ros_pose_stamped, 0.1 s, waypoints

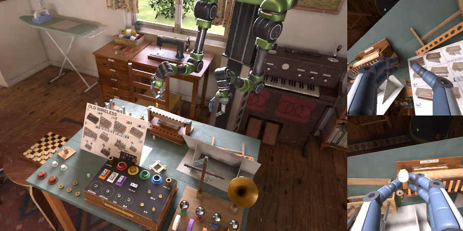R 465 -237 194, -2 4 -100, -32 94 4, 8, tips 0 -14 145, 12 11 147, -12 12 146. L 376 186 256, 18 -17 -97, 25 96 -12, 29, tips 0 24 145, 12 -23 147, -12 -23 147. Base. Camera 1348 774 1133, -55 -53 -64, -71 70 3
right_pose: {position: {x: 0.4649, y: -0.2373, z: 0.1941}, orientation: {x: 0.165, y: -0.986, z: -0.020, w: 0.005}}
right_gripper: {position: 0.0084}
right_thumb: {thumb_x: 0.0000, thumb_y: -0.0136, thumb_z: 0.1453}
right_index: {index_x: 0.0115, index_y: 0.0115, index_z: 0.1469}
right_middle: {middle_x: -0.0115, middle_y: 0.0123, middle_z: 0.1463}
left_pose: {position: {x: 0.3757, y: 0.1863, z: 0.2564}, orientation: {x: 0.121, y: 0.985, z: -0.075, w: 0.101}}
left_gripper: {position: 0.0293}
left_thumb: {thumb_x: 0.0000, thumb_y: 0.0236, thumb_z: 0.1452}
left_index: {index_x: 0.0115, index_y: -0.0229, index_z: 0.1467}
left_middle: {middle_x: -0.0115, middle_y: -0.0227, middle_z: 0.1466}
base: {forward: 0.0000, left: 0.0000, turn_left: 0.000}

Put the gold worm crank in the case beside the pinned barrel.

right_pose: {position: {x: 0.4658, y: -0.2370, z: 0.1919}, orientation: {x: 0.165, y: -0.986, z: -0.021, w: 0.004}}
right_gripper: {position: 0.0000}
right_thumb: {thumb_x: 0.0000, thumb_y: 0.0019, thumb_z: 0.1389}
right_index: {index_x: 0.0115, index_y: -0.0033, index_z: 0.1409}
right_middle: {middle_x: -0.0115, middle_y: -0.0021, middle_z: 0.1403}
left_pose: {position: {x: 0.3757, y: 0.1862, z: 0.2563}, orientation: {x: 0.125, y: 0.984, z: -0.077, w: 0.101}}
left_gripper: {position: 0.0284}
left_thumb: {thumb_x: 0.0000, thumb_y: 0.0231, thumb_z: 0.1453}
left_index: {index_x: 0.0115, index_y: -0.0230, index_z: 0.1467}
left_middle: {middle_x: -0.0115, middle_y: -0.0229, middle_z: 0.1465}
base: {forward: 0.0002, left: 0.0000, turn_left: 0.000}
